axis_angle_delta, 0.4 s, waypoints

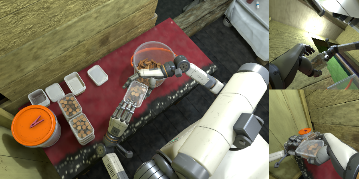R 340 -6 283, -28 74 -61, 85 49 20, 70, tips 16 10 124, 22 107 122, 3 84 127, -13 80 121, -27 83 109. L 304 47 272, 43 -90 0, 5 2 -100, 76, tips 15 -2 124, 21 -92 125, 4 -92 125, -12 -93 122, -28 -94 107. Camera 142 263 1149, 23 -29 -93, -61 -79 9

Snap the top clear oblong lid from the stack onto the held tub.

right position: 0.0 -0.1 0.1; rotation: -0.86 0.51 -0.05 0.5; gripper: 5.5; thumb: -0.2 1.0 -0.1; index: 0.0 0.0 0.0; middle: 0.0 -0.5 -0.1; ring: 0.0 -0.4 0.0; little: 0.0 0.0 0.0
left position: 1.9 -4.0 0.1; rotation: -0.72 0.62 0.31 4.2; gripper: 7.6; thumb: 0.0 0.0 0.0; index: 0.0 0.0 0.0; middle: 0.0 0.1 0.0; ring: 0.0 -0.1 0.0; little: 0.0 0.0 0.0
